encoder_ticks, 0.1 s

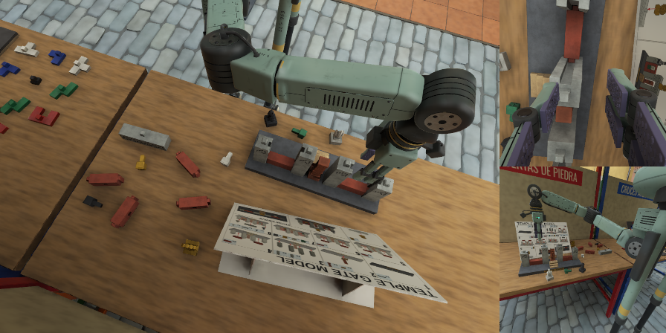R joints -16 107 -80 71 -77 104 -6, 582 475 214, 0 1 -100, 99 10 0, 43. Torso joints 615. Base. Camera 891 274 761, -36 -8 -93, -34 94 5
1870,3263,1135,2855,1176,3230,1977,43,615,0,0,2048

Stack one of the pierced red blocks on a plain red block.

1943,3269,1155,2904,1186,3244,1932,43,615,0,0,2048
